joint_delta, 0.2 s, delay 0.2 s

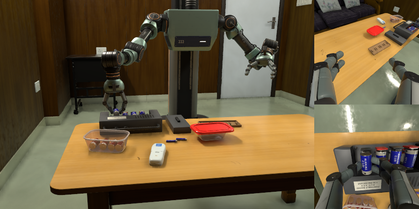R joints 51 26 40 19 -95 -111, 606 -483 80, -1 5 -100, -2 100 5, 18, tips 0 -18 145, 12 17 146, -12 17 146. L joints 2 42 121 64 -60 71, 541 237 224, 63 -53 -56, -64 -77 0, 106, tips 0 62 145, 12 -61 147, -12 -61 147. Torso joints 383. Base. Camera 1864 -473 420, -96 14 -24, 14 99 0

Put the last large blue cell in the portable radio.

R504496474496522494485t500525487i500480492m500479491 L500500500500500500501t500500500i500501499m500500500 B500500500
